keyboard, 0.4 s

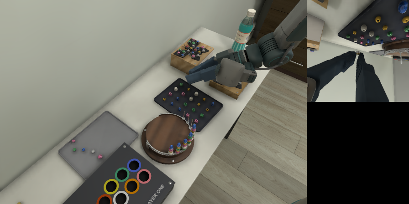R 120 485 489, -87 50 6, -16 -16 -97, 7. Base. Camera 565, 0 78 63, 100 0 0

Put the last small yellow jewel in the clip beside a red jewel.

> d85 w22 e4
